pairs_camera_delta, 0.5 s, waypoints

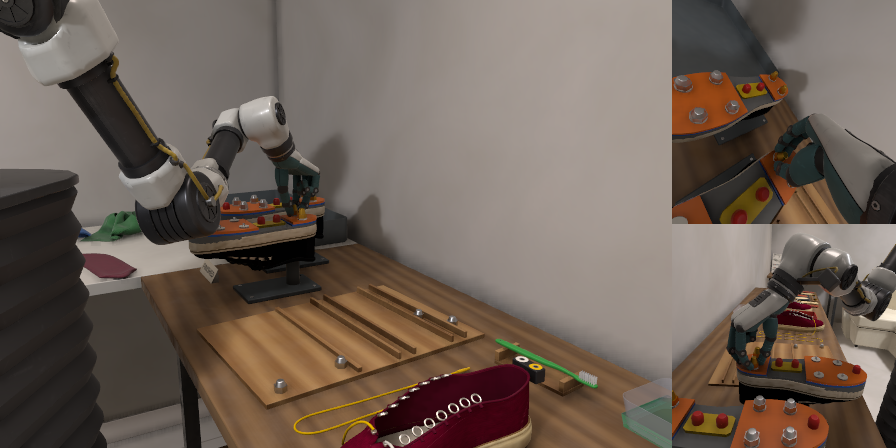R -91 -33 1191, 1 97 23, 54 -20 82, 10, tips 13 34 124, 24 58 124, 6 60 124, -10 40 63, -21 39 57. Base. Camera 418, -1 -97 -24

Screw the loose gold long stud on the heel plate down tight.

position x=+1 y=+0 z=+2 rotation rx=+0.2 ry=+62.9 rz=+15.3 grip=-10 thumb thumb_x=+8 thumb_y=+32 thumb_z=-14 index index_x=-2 index_y=-12 index_z=-4 middle middle_x=+0 middle_y=-17 middle_z=-8 ring ring_x=+0 ring_y=+0 ring_z=-4 little little_x=+0 little_y=+1 little_z=-4 | base forward=+0 left=+0 turn_left=+0.0
